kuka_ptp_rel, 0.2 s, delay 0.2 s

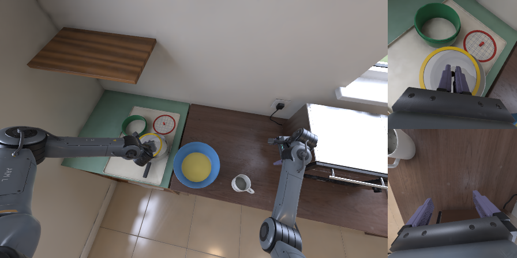R joints 23 2 10 77 10 -98 56, 559 -323 155, 3 6 -100, 97 25 4, 94. L joints 62 53 -112 103 -32 -61 -24, 453 348 105, 51 34 -79, 56 -83 1, 11. Torso joints 554. Base. Camera 221 16 907, 43 12 -89, 26 -97 0

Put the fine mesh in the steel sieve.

L: PTP_REL {A1 -0.97, A2 -1.93, A3 1.48, A4 -1.51, A5 -1.62, A6 -0.28, A7 1.06}
L: GRIP(0.3)
